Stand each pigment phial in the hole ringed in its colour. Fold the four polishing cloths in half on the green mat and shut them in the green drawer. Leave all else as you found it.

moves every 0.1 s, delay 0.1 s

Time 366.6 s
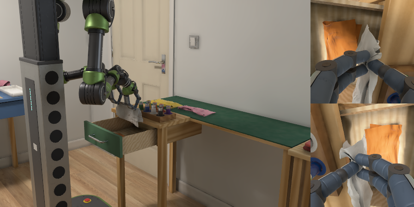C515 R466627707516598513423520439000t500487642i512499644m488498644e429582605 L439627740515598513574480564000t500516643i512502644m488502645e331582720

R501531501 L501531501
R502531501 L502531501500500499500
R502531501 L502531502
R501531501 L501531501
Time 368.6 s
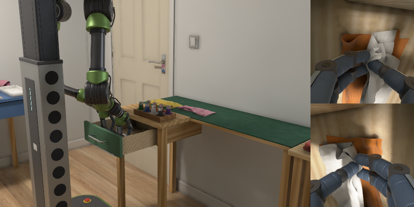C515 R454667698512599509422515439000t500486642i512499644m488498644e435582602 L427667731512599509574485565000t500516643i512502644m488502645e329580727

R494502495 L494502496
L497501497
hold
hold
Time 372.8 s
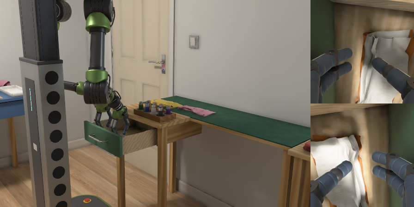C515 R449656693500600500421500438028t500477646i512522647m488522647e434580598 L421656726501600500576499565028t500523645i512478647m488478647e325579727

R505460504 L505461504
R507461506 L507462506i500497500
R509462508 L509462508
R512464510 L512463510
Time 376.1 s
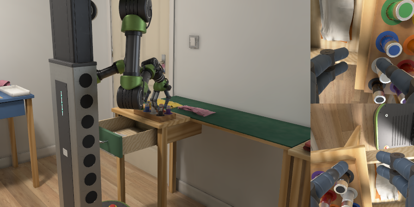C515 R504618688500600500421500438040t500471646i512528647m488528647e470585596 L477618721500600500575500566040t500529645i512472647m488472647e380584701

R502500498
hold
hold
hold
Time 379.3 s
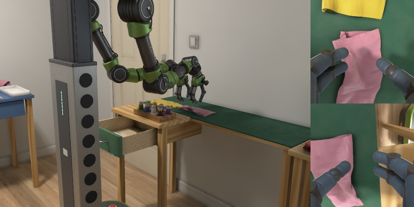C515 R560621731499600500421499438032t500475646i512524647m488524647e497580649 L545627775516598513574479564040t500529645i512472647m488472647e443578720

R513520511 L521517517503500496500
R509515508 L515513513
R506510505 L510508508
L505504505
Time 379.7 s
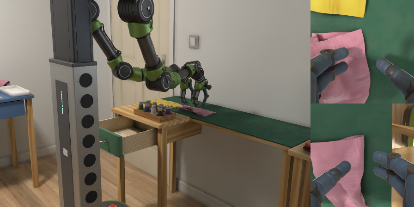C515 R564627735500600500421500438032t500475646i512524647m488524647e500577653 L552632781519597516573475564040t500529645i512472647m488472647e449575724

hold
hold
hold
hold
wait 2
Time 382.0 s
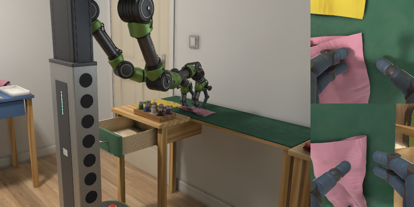C515 R565628735500600500421500438032t500475646i512524647m488524647e501577654 L553638782520597517572474564040t500529645i512472647m488472647e451573725

L499500500
L500502500
L500503500
L500503500
R499499500 L500504500
L500504500
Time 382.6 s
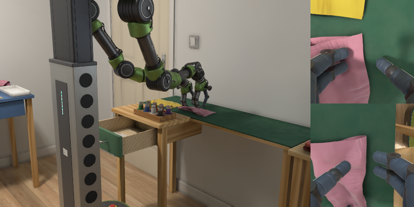C515 R565628735500600500421500438032t500475646i512524647m488524647e501577654 L553639782520597517572474564040t500529645i512473646m488472647e452573725

hold
L499503500i500498501
hold
hold
Li500497501
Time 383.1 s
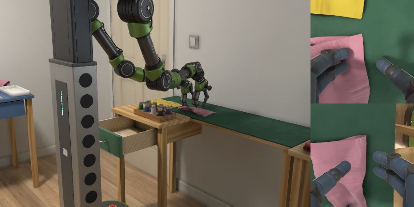C515 R565628735500600500421500438032t500475646i512524647m488524647e501577654 L553639782520597517572474564039t500529645i512473646m488472646e452572725

L499503500
L500503500500501500500
L502502501
L504502502500502500500
L506502503i500497502
L507501503501502499500
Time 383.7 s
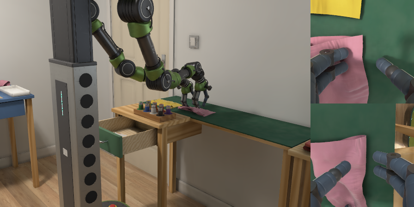C515 R565628735500600500421500438032t500475646i512524647m488524647e501577654 L554639782520597516573475563040t500529645i512472646m488472647e453572726

L508501503501503499500
L508501503501503500500
L508501504501503500500i500499501
L508500504
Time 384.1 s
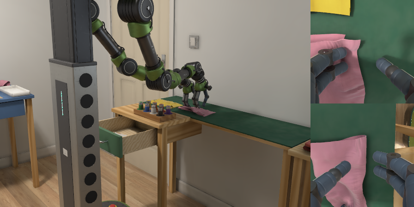C515 R565628735500600500421500438032t500475646i512524647m488524647e501577654 L557639784520597517575474561042t500529645i512469647m488472647e456570727

L508501504501503500500i500503500
L509501504i500506500
L509500504500503500500i500507500
L509500504500503499500i500507499
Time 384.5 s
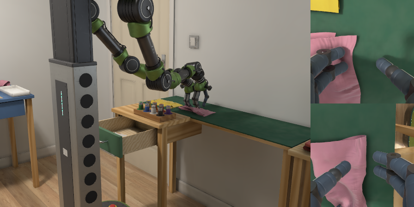C515 R565628735500600500421500438032t500475646i512524647m488524647e501577654 L559639785519597517577475559042t500529645i512467648m488472647e459567729

L509499504501503499500i500507499
R499499499 L508499504501503499500
L508499504501503500500i500502499
L508500504i500499500
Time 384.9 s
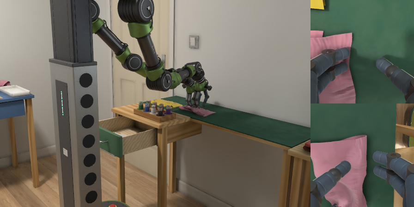C515 R565628735500600500421500438032t500475646i512524647m488524647e501577654 L563639786520597516579474556039t500529645i512474647m488472647e462564731

L509501504501502500500i500498500
L508503504501502500500
L507503503501502500500
L505502502500502500500i500499500m500503500
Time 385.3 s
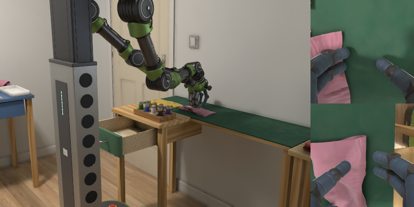C515 R565628735500600500421500438032t500475646i512524647m488524647e501577654 L566639788520597517580474554041t500529645i512473647m488469646e467558733

L503502502m500505500
L501501501m500507500
Lm500508501
Lm500509501
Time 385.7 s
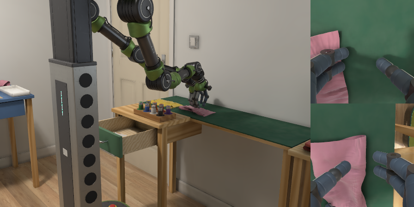C515 R565628735500600500421500438032t500475646i512524647m488524647e501577654 L567639788520597516581475553042t500529645i512472647m488468646e471553736

hold
Lm500508500
hold
hold
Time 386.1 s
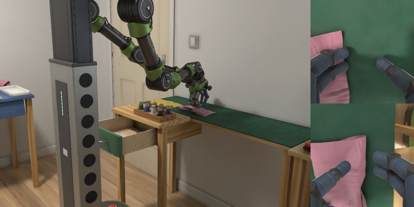C515 R565628735500600500421500438032t500475646i512524647m488524647e501577654 L567639788520597516581475553039t500529645i512472647m488473647e471553735

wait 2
Lm500503500
L498498499500500500500
L498497500m500502500
L498494500501499499500m500501500
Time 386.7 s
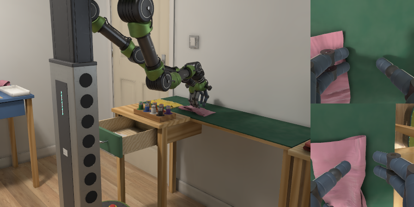C515 R565628735500600500421500438032t500475646i512524647m488524647e501577654 L567639788520597516581475553038t500529645i512472647m488475647e471554735

L497489499501498499500m500499500
L495485497500497499500m500497500
L490485494500496499500m500496500
L486488492499495499500
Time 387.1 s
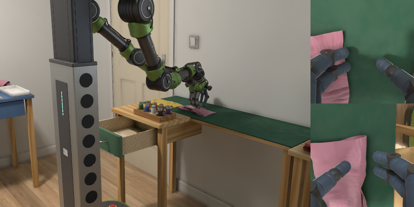C515 R565628735500600500421500438032t500475646i512524647m488524647e501577654 L567637788520597516580474554038t500529645i512472647m488475647e468557734

L482493490499495499500
L481496490499495499500
L481499489500496499500
L482501490500496499500
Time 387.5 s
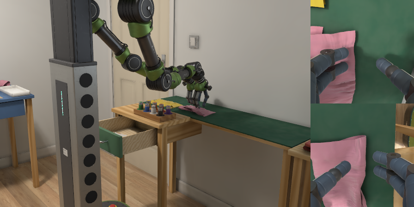C515 R565628735500600500421500438032t500475646i512524647m488524647e501577654 L562634786521596517577474558040t500529645i512472647m488472647e461565730

L485506491500496500500
L489510494499496500500
L494512496
L497510498499497499500
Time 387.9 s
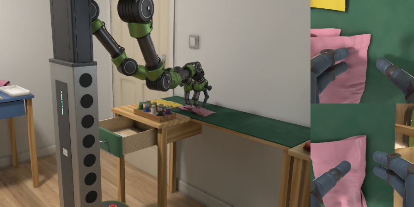C515 R565628735500600500421500438032t500475646i512524647m488524647e501577654 L558636783520596517574473562040t500529645i512472647m488472647e456570727

L498506499
hold
L498500500500500500500
L499499500
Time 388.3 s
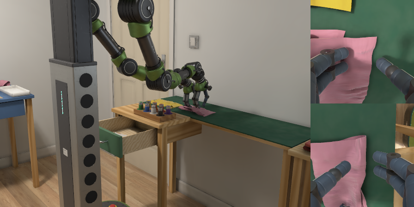C515 R565628735500600500421500438032t500475646i512524647m488524647e501577654 L557639783521596517572473564040t500529645i512472647m488472647e456570727

hold
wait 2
L499500499
L499502500
L500503500
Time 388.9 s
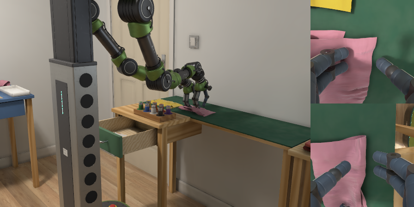C515 R565628735500600500421500438032t500475646i512524647m488524647e501577654 L557639783520596517573474563040t500529645i512472647m488472647e456570727

L500503500
L500504500
hold
L500503500
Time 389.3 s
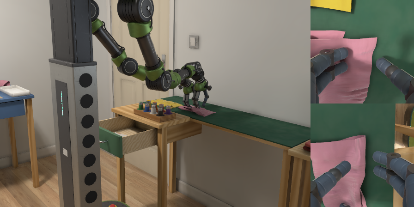C515 R565628735500600500421500438032t500475646i512524647m488524647e501577654 L557639783520596517573474563040t500529645i512472646m488472646e457569727

hold
L499502500
Li500500501
Lm500501500
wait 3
L500502500i500501501
L501502501
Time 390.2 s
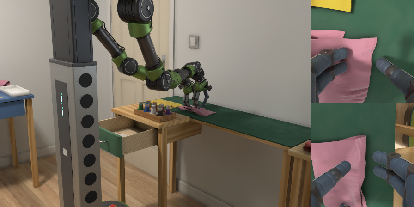C515 R565628735500600500421500438032t500475646i512524647m488524647e501577654 L557639783520597517573474563040t500529645i512472646m488472646e457569727

L503502501
L504502502
L506502503
L507501503
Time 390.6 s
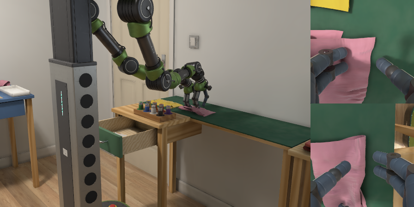C515 R565628735500600500421500438032t500475646i512524647m488524647e501577654 L558639784520597517573474564041t500529645i512470647m488472646e458568728

L507501504i500504500
L506500503
L506500504i500505500
L506500504
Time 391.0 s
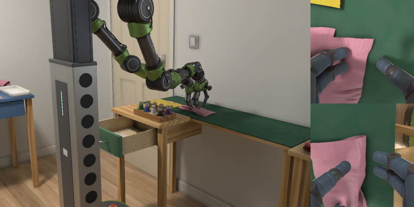C515 R565628735500600500421500438032t500475646i512524647m488524647e501577654 L560639785520597517573474564040t500529645i512471647m488472646e461566729

L506499504i500504500
L506499503
L506499503
L505500503i500499500
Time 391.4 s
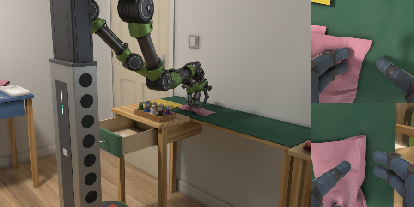C515 R565628735500600500421500438032t500475646i512524647m488524647e501577654 L562639786520597517573474564039t500529645i512474647m488472646e463563730

L505500502
L503501502i500498500
hold
Li500499500
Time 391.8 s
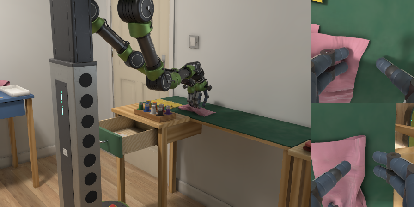C515 R565628735500600500421500438032t500475646i512524647m488524647e501577654 L564639787520596517573474563040t500529645i512472647m488472646e466560732

hold
Li500501500
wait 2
L499497499t500495500i500505500m500505500
L499494499
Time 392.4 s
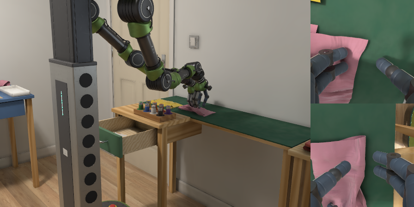C515 R565628735500600500421500438032t500475646i512524647m488524647e501577654 L564639787520597517573474563041t500529645i512471646m488472646e467559732

L499486499500500500500t500495500
L498479498500500501500t500496500i500504500m500504500
L493474495498500503500t500499500i500500501m500501500
L489474492496500505500t500492498i500505499m500506499
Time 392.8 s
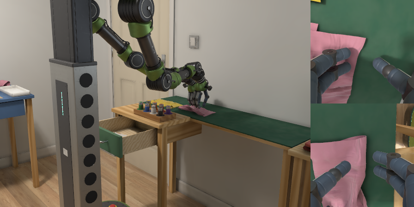C515 R565628735500600500421500438032t500475646i512524647m488524647e501577654 L565636787520597517573474563030t500524645i512476646m488477646e465561731

L483481488495500506500t500499500i500503500m500501500
L479488486494500507500t500494498i500505499m500505499
L475496484494500507500t500503501i500501501m500499501
L474498483494500507500
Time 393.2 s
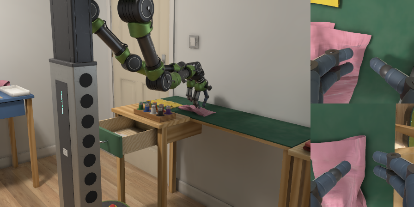C515 R565628735500600500421500438032t500475646i512524647m488524647e501577654 L560630784514598512574481565023t500520645i512479646m488480646e461565729

L473500482494500507500
L474500482494500507500m500499500
L475501482494500507500
L477501484494500506500
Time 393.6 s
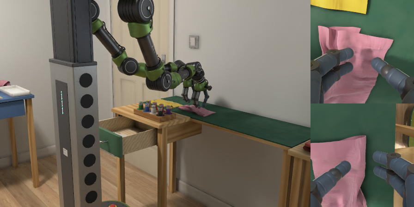C515 R565628735500600500421500438032t500475646i512524647m488524647e501577654 L552630779507600506575491566026t500522645i512479647m488480647e457569727

L481501487495500505500
L485501491497500504500
L491500494
hold
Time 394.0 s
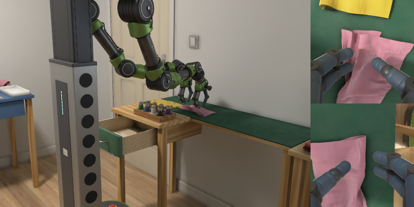C515 R565628735500600500421500438032t500475646i512524647m488524647e501577654 L546630774501600501575499566026t500522645i512479647m488479647e453572726

hold
hold
hold
R499502499 L499501500t500501500i500498500m500498500
R500505499 L499504500
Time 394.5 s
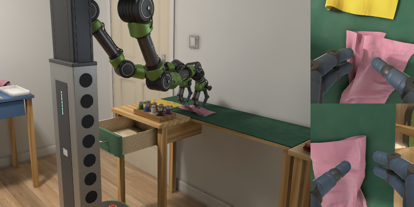C515 R565628735500600500421500438032t500475646i512524647m488524647e501577654 L545630774500600500575500566026t500522645i512479647m488479647e453572725

R500510500 L499508500
R501514500 L500511500499500500500t500501500
R501517500 L500513501
R501518500500500499500 L500514501
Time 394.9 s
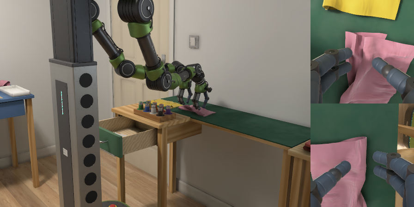C515 R565632735500600500421500438032t500475646i512524647m488524647e501577654 L545633774500600500575500566029t500523645i512477647m488477647e453572725

R501518500 L500514501
R501517500 L500513500
R500515500 L499511500
R500512500 L500509500
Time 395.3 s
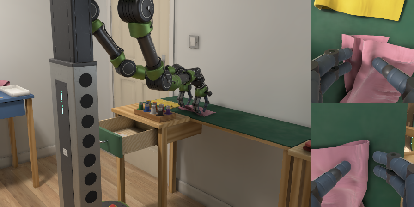C515 R566637736501600500421500438032t500475646i512524647m488524647e501577654 L545638774500600499575501566029t500524646i512477647m488477647e454571726

R500507500
hold
L499501499
hold
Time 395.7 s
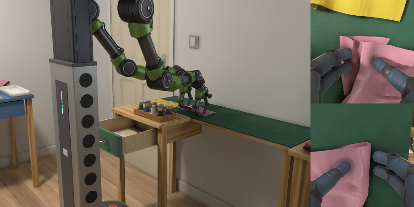C515 R566640736501600500421500438032t500475646i512524647m488524647e501576654 L545640774500600499575501566029t500524646i512477647m488478646e454571726

hold
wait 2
R499501499 L499501499
R499503499 L499502499
R499504499 L499504499
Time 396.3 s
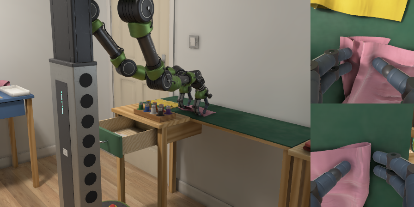C515 R566640736501600500421501438032t500475646i512524647m488524647e501576654 L545640774500600499575501566029t500524646i512477647m488478646e454571726

R500505500 L499505499
R499505500 L499505500m500498501
R499505499
Rt500499500 L499504500
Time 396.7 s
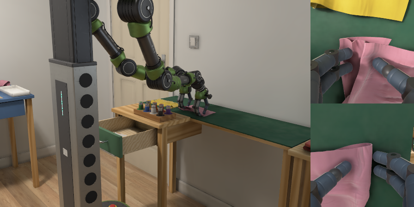C515 R566641736501600501421501438031t500476645i512524647m488524647e502576655 L545641774500600499575501566029t500524645i512478647m488479646e455570727

Lm500497501
hold
R499504499
Ri500501500m500501500
Lm500496501
Rt500498501
L498504499500500500500
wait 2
Lm500496502
Rt500497501
Rt500502501i500496500m500497500 Lt500496500i500504500m500501501
Rt500504500m500496500 L499504500500500501500t500495500i500505500m500504500
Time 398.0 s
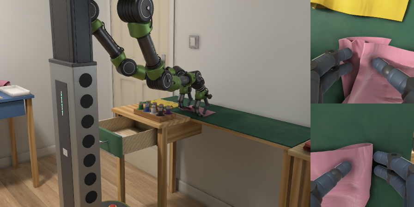C515 R566641736501600501421501438031t500476645i512524646m488524646e502576655 L545641774499600499575501566028t500524645i512477646m488479646e455570727

Ri500495500 Lm500505500
Rt500505500i500495500m500496500 Lt500495500i500505500m500505500
R498505498t500499500i500495500m500496500 L498504499t500500499i500501500m500505500
Rt500499500i500495500m500496500 Lm500505500
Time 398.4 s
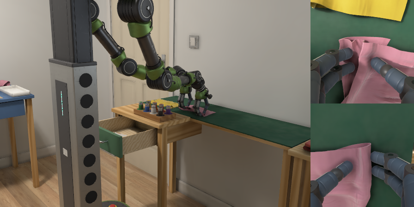C515 R566641736502600501421502438024t500478645i512519646m488520646e502576655 L546641774499600499575501566023t500521646i512479647m488483647e456570727

Ri500495500m500496500 L497503499t500501500m500505500
Ri500495500m500496500 Lm500505500
Rt500499500i500495500m500496500 L499503500t500501500m500505500
Ri500495500m500495500 L499504500m500506500
Ri500494500m500495500 Lt500499500m500501500
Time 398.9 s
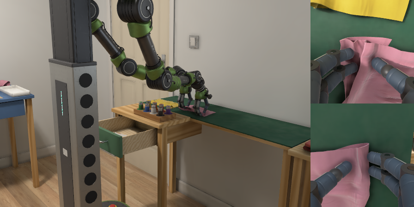C515 R566641736501600501421502438022t500476645i512515647m488515646e502576655 L545641774499600499575502566022t500522646i512480646m488487647e456570727

Rt500499501m500495500 Lt500488496i500508497m500509496
Ri500494500m500495500 Lt500476490i500517494m500518492
Ri500493499m500495500 Lt500470484i500523490m500524487
Rm500494500 Lt500477488i500519492m500521490
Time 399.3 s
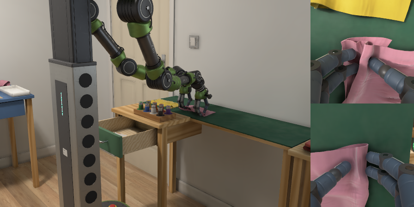C515 R566641736501600500421501438020t500475645i512514647m488511647e502576655 L545641774498600499575502566007t500513642i512486644m488492645e456570727

R499505499i500492499m500494500 Lt500484492i500513495
R499504499t500499500i500493499m500494499 L500502501
Ri500495500m500493499 Lt500484492m500519491
Ri500495500m500493499 L500503501t500483491i500513494m500520490
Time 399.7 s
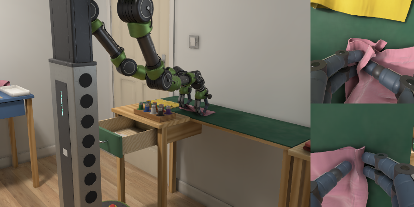C515 R566641736501600500421501438014t500476645i512507647m488507647e502576655 L545641774498600499575502566000t500506640i512493642m488495644e455570727

R499504499i500495500
Rt500504499i500496498m500497498 Li500514494
R499505499t500517494i500488493m500488493
Rt500528488i500481488m500481488
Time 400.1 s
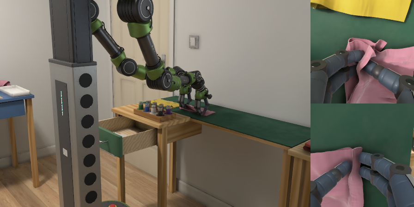C515 R566641736501600501421501438008t500476645i512503647m488501646e502576655 L545641774499600499575502566000t500506640i512493643m488494644e456570727

Rt500529486i500481488m500480488 Lm500521490
R498504498t500524488i500484490
Ri500485491
R499505499
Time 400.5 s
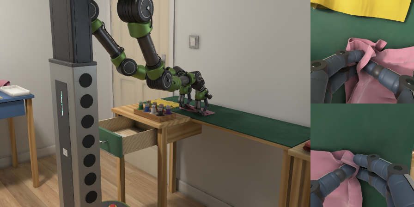C515 R566641736501600501421501438000t500483642i512496643m488497643e502576655 L545641774499600499575502566000t500506640i512493643m488494644e456570727

L500502500t500483490
hold
L500503500
R498505498 Lt500482490i500514493
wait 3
